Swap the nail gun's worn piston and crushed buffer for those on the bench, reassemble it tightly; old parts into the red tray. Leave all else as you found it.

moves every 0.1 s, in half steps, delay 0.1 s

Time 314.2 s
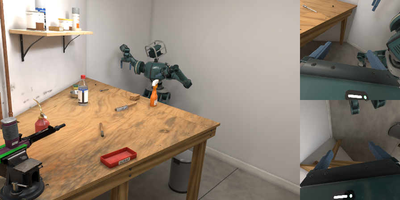C516 R438618971500600500590500457110e422563999 L532617898417547532534497594110e618638920

hold
R500496500 L500496500
R500488500e500488500 L500488500e500488500
R500478500e500476500 L500478500e500476500
R500468500e500464500 L500466500e502466502
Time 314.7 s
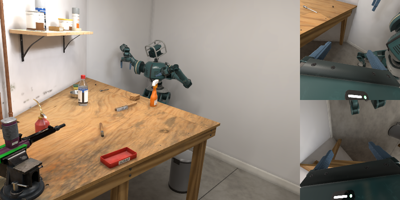C516 R438616971500600500590500457110e422561999 L532614898417546532534497594110e618636920

R500458500e500460500 L500458500e500458500
R500448500e502456500 L500448500e496454497
R500448500e502456500 L500450500e496456497
R500454500e500456500 L500456500e498458500
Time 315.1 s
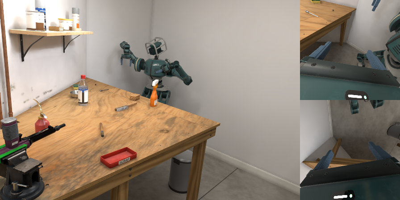C516 R438605971500600500590500457110e422552999 L532604898417546532534497594110e618626920

R500456500e500456500 L500456500e500456500
R500456500e500456500 L500454500e500454500
R500456500e500456500 L500456500e500456500
R500458500e500456500 L500458500e500456500
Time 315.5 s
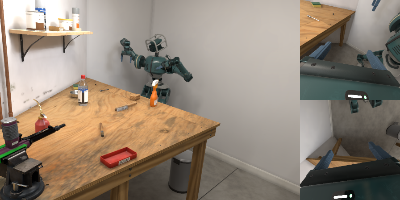C516 R438596971500600500590500457110e422542999 L532594898417547532534497594110e618617920

R500458500e500456500 L500456500e500456500
R500456500e500456500 L500456500e500456500
R500456500e500456500 L500458500e502456500
R500458500e500458500 L500460500e502458500
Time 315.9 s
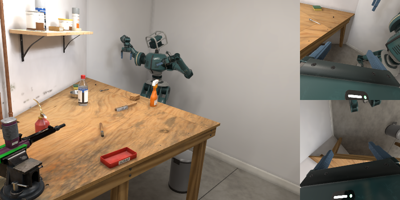C516 R438586971500600500590500457110e422533999 L532585898417546532534497594110e618607920

R500460500e500460500 L500460500e500460500
R500460500e500460500 L500458500e500460500
R500460500e500460500 L500458500e500460500
R500460500e500460500 L500460500e500460500
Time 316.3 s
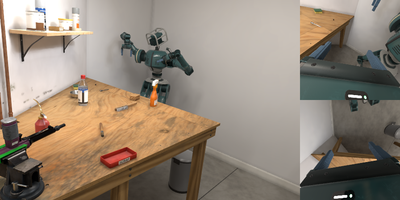C516 R438577971500600500590500457110e422524999 L532575898417546532534497594110e618599920

R500462500e500460500 L500462500e502462500
R500466500e498460500 L500466500e502462502
R500474500e496462499 L500474500e505466505
R500484500e498476500 L500484500e503478505
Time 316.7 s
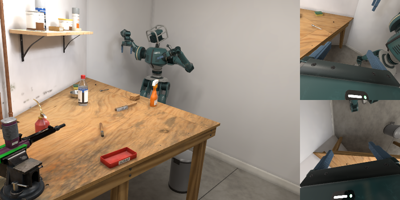C516 R438570971500600500590500457110e422516999 L532569898417546532534497594110e618591920

hold
hold
hold
hold
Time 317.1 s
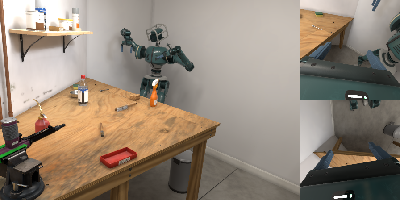C516 R438570971500600500590500457110e422515999 L532568898417547532534497594110e618590920

B502501498
B508504489
B519510475
B530515459
B541520446
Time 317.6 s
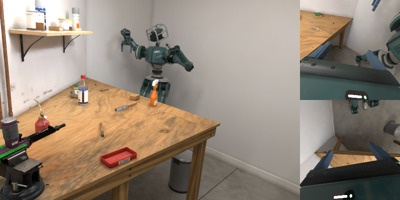C516 R436570971500600500588500452110e424515999 L526568893419547535539497592110e611590907

B548523437
B553525431
B555525428
B555525428
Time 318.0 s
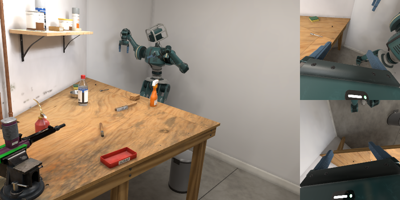C516 R426570965500600500575500434110e429515999 L497568870429546553558497581110e586590868

B552524431
B546522438
B538518449
B528514462
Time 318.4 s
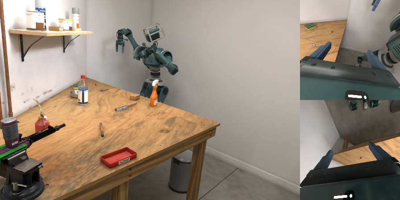C516 R417570963501600500562500422110e434515999 L468568856440546565572497569110e556590838

B518509476
hold
hold
hold
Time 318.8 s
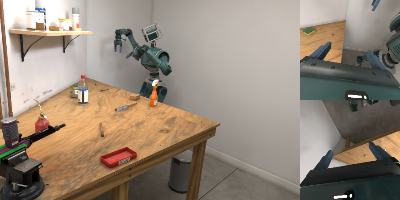C516 R414570962501600500559500419110e435515999 L461568854443546568575497566110e548590832

hold
hold
hold
hold
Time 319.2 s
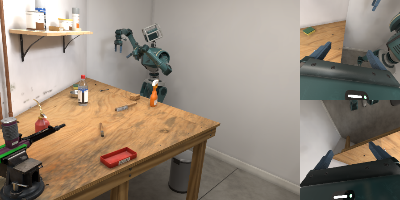C516 R415570963501600500559500419110e435515999 L462568854442546567575497566110e549590833

R498502500500498502495 L498502502500498498496
R487512494495494509500e487514508 L486516500504490486500
R475524488489488519488e475530519 L470534500508482473493
R460538484484482528500 L451554501512470457500
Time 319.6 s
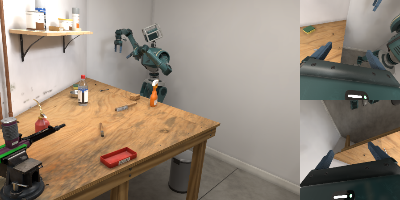C516 R413571962496600497561501421101e432517999 L460570854443549565571491570102e547589832

R448546480479476535488 L441570501516460448492
R443550477478472539500 L435578500514454444500
R443550475478472541488 L434580498509450443492
R443552475475472543500 L434580498502448446500
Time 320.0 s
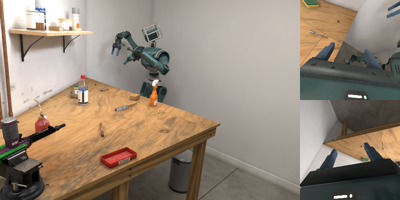C516 R402581958472594480574508433080e429525999 L447586854447565555539461583087e537588832

R443550475475472543488 L434582498497446449492
R445548474475470543500 L434580496493446452500
R447548474475470543489e475584535 L436578495488446458492
R447550474475470543500e475596535 L436576495483446465500
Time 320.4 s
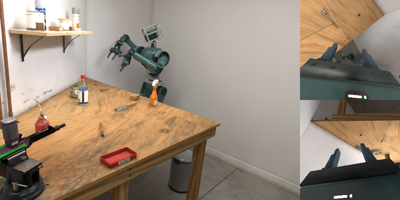C516 R391592952452576457582521447059e424539999 L433603854459584535488457590071e522586834

R449548476478472541490e479600531 L436574495478446472493
R453544477478474541500e486596526 L436572493475448480500
R459542478478474537495 L436570493472448486493
R468534483483480530500 L436568493467450493500
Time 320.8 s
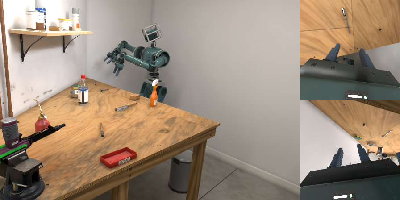C516 R380601946444551435583538459041e421558999 L420620853469595506448478582056e506586840

R477524491489486521500 L436564493464454501494
R488512496494492511500 L441560491465458507500
R496504499 L447554492468462511497
L458542496474472510500
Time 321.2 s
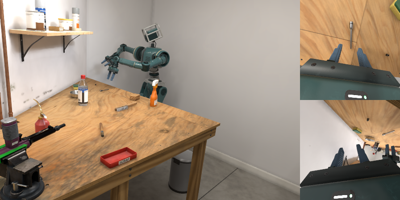C516 R377605944445539427581546464040e420563999 L407634851473592472423497563045e492589850

L470528498480482509500
L484514500489490506500
L496506499
hold
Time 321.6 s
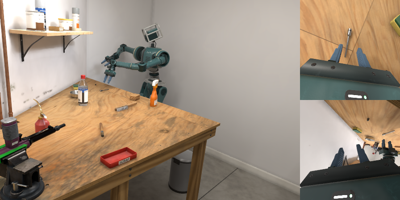C516 R376605944444539427581546463040e420563999 L401639851473586458415500553045e488590854

hold
hold
hold
R498498500500500502500
R491494503499498506500
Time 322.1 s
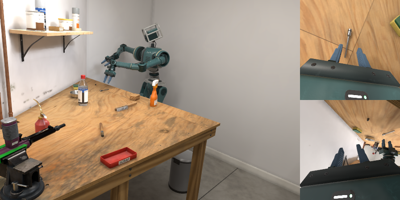C516 R376605944444539427581546463040e420563999 L402639851473586458416499554045e488590854

R483488506498496512500
R476480509497496518500
R472474512498494526500e514514514
R468470513499490532500e516520517
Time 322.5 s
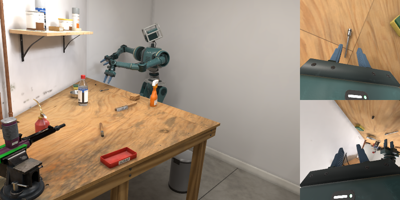C516 R372601946442530424575556465040e422566999 L402639851473587458416499554045e488590854

R465470515503488537500e516530517
R467476517506488541500e518540517
R471480518507486546500e520546515
R474488512509484550500e517556511 Le500502500
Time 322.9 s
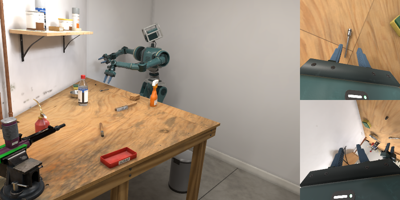C516 R365596949443516419557578474040e426574999 L402639851473587458416499554045e488590854

R479500507515482551500e512560504
R486512496520478554500
R494528485524476554500
R502540472528474555500
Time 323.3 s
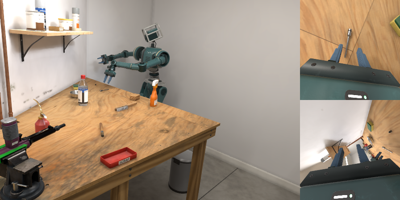C516 R362598949452506412525597493040e427588999 L402639851473587458416499554045e488591854

R508554461532472555500e491572466
R514566447534470554500e486572456
R518574436538468554500e478562446
R521576428542466555500e473550439
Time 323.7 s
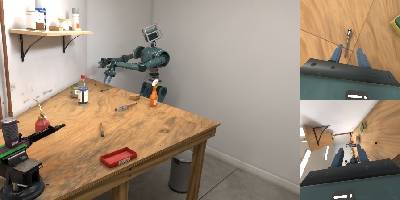C516 R365611937469513406483597519040e424602999 L402639851473586458416499554045e488590854

R523580427545464553500e469542435
R521576426545464553500e466532430
R519572428545464553500e465522426
R514564433545466551500
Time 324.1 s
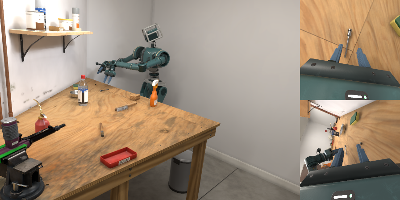C516 R369627921485535408440571537040e417610999 L402639851473587458416500554045e488591854

R509556441545468549500
R504546448542470547500
R497536455538474544500
R493526465535478540500
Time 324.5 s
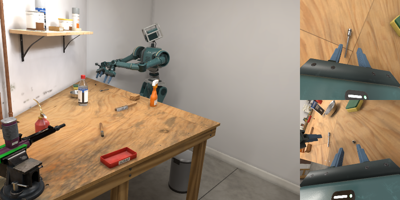C516 R370638909488557419413532536040e410610999 L402639851473587458416500554045e488590854

R490518472531482535500
R489512480526484530500
R490506484521488523500
R491502491514494516500
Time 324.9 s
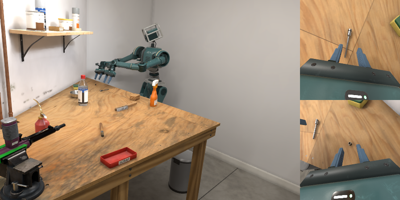C516 R367641904482569430404505529040e407607999 L402639851473587458416500554045e488590854

R495500493507496509500
hold
hold
R500502498500502500495 L498502500500500500494
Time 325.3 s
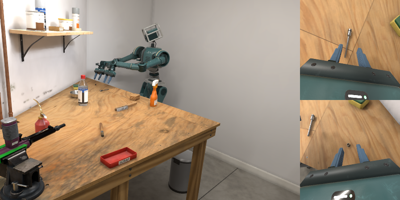C516 R367641903481571432404500527040e406607999 L402639851473587458416499554045e488590854

R499512490 L497514493
R499524478500500498493 L494530485500500498488
R499534467 L492544474500498498500
R499536464500500500497 L490552470500498500494
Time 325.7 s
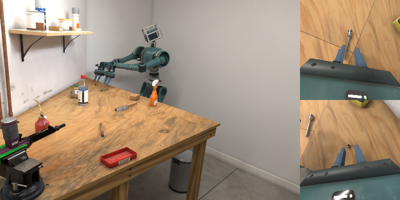C516 R367645899481571432404501528029e406608999 L400645848474587458415500553029e488592856

R500534470 L492552471498498500500
R499530478 L491544476
R496524483 L490534482500500500500
R498518488 L492524487
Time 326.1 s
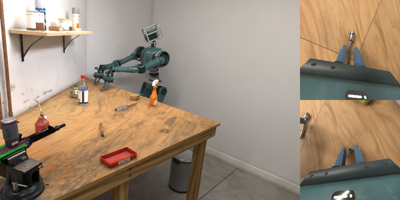C516 R366651894481571432404500527026e408611999 L399655843475587457415501552024e486596859

R499510494 L495512493
hold
hold
R500500502500502500481
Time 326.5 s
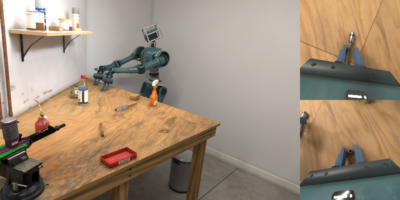C516 R366653893481571432404500528026e408611999 L398656842474587457415500552024e486596860

hold
R500500500500500500500
hold
hold
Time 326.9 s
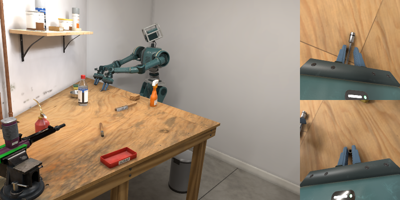C516 R366653893480571432404500528013e408611999 L398656842474587457415500552024e486596860

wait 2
L500502500
hold
L500504500
L500504500
hold
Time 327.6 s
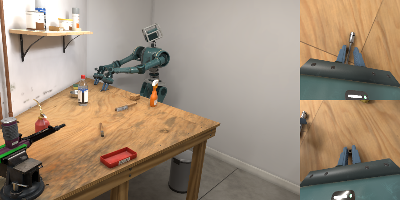C516 R366653893480571432404500528013e408611999 L398657842474587457415500552024e486596860

L500502500500500500477
hold
hold
hold
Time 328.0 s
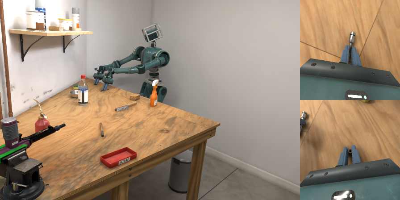C516 R366653893480571432404500528013e408611999 L398657842474587457415500552007e486597860

hold
L500502500
hold
L502504500
hold
hold
L500504500
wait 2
R500480502 L502484502
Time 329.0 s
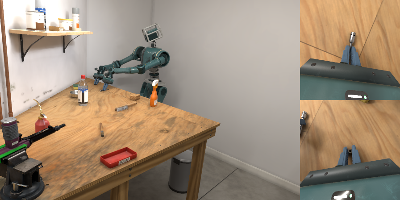C516 R366653893480571432404500528013e408611999 L398657842474587457415500552006e486597860

R501458506 L503462505
R504438513 L505438505
R509430522500502498500 L511428508
R521430537503510496500 L529428508501508504500
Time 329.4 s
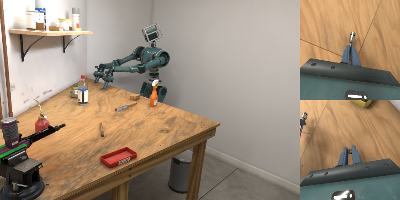C516 R367643895480571432404500528013e406607999 L399648843474587457415500552006e487592856

R532438553505518497500 L547434509501516506500
R541440565504524499500 L570444508501524508500
R544442569504528499500 L579448510499530510500
R544444571502530498500 L585452511497532510500
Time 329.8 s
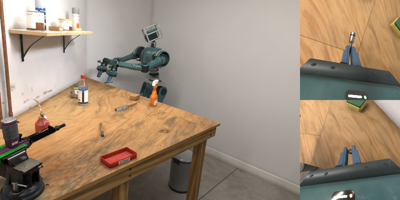C516 R375628909470573438410501544013e405603999 L412633845462584462425495566006e504589842

R542444569500532500500 L585454511495534509500
R539448564497530504500 L585454511493534509500
R534454558497528506500 L586454509491532509500
R526464544495522503500 L582456508489530506500
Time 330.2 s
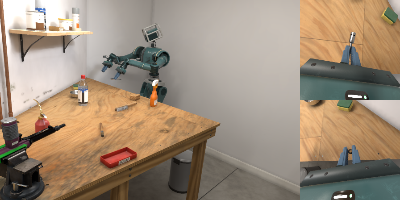C516 R383618921457571444421500561013e406600999 L428623846448580468441494580006e527586833

R518476531496516501500 L572460509487528504500
R510488516 L554468506490524502500
R503496505500504500500 L538480504491516503500
L518490501496508501500
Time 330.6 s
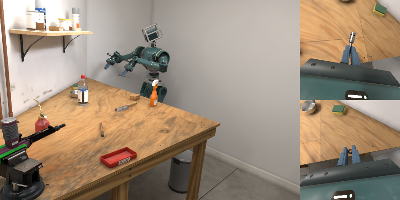C516 R386613927451570447427500568013e407599999 L442615848440575472457499590006e542583831

L506496501
hold
hold
hold
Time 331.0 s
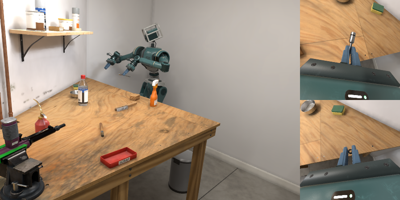C516 R386613927451570448427500569013e407599999 L443614848439575473459500591006e543582831

B498501501
B496504501
B494508502
B492512503
B490515504
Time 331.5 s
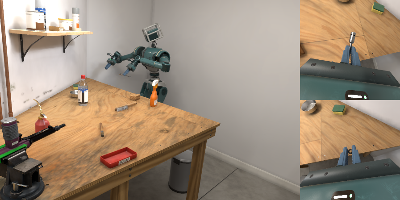C516 R389613926451570447427500568013e410599999 L446614847440575472458500591006e548582830

B488517504
B486520504
L500500500 B483523505
B481525506
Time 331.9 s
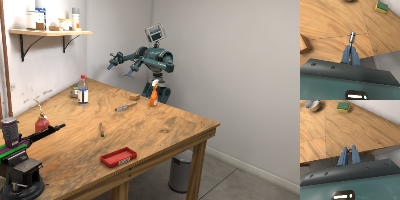C516 R398614921452570447426500567013e419599999 L457614843440575472457500590006e559582827

B479527507
B478530508
R500500500 B477533508
B476534508
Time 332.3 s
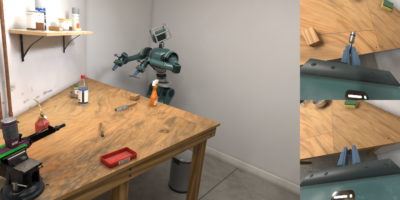C516 R414613914453570446425500566013e433599999 L474614837440575470455500589006e577582823

B474535508
B473537509
B472538509
B471539510
